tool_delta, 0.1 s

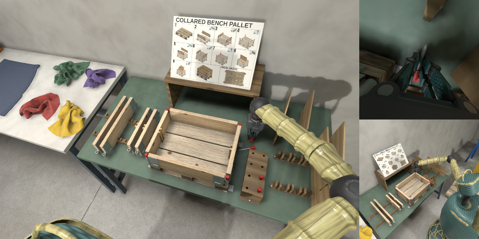R 277 1017 636, 0 100 0, 97 0 -26, 14. Base. Camera 1062, -9 79 60, 99 11 0

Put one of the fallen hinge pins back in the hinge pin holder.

R501499473500500500496 B500500500
